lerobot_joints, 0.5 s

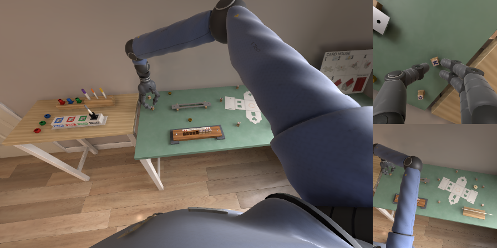R joints 99 1 -116 73 -67 18 43, 841 134 845, -4 2 -100, -50 86 4, 25, tips 0 -24 177, 15 23 178, -15 22 178. Torso joints 674. Base. Camera 133 -12 1483, 62 -8 -78, -14 -99 0
{"j1.pos": 99.0, "j2.pos": 1.4, "j3.pos": -116.3, "j4.pos": 73.2, "j5.pos": -66.8, "j6.pos": 18.3, "j7.pos": 42.8, "grip.pos": 16, "thumb_x.pos": 0.0, "thumb_y.pos": -24.3, "thumb_z.pos": 176.8, "index_x.pos": 15.2, "index_y.pos": 23.0, "index_z.pos": 178.3, "middle_x.pos": -15.2, "middle_y.pos": 22.4, "middle_z.pos": 177.8, "t1.pos": 673.7, "forward.pos": 0.0, "left.pos": 0.0, "turn_left.pos": 0.0}

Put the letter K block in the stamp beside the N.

{"j1.pos": 97.8, "j2.pos": 1.2, "j3.pos": -116.7, "j4.pos": 72.6, "j5.pos": -66.2, "j6.pos": 17.5, "j7.pos": 42.6, "grip.pos": 16, "thumb_x.pos": 0.0, "thumb_y.pos": -25.0, "thumb_z.pos": 177.0, "index_x.pos": 15.2, "index_y.pos": 23.1, "index_z.pos": 178.4, "middle_x.pos": -15.2, "middle_y.pos": 21.6, "middle_z.pos": 177.8, "t1.pos": 673.8, "forward.pos": 0.0, "left.pos": 0.0, "turn_left.pos": 0.0}
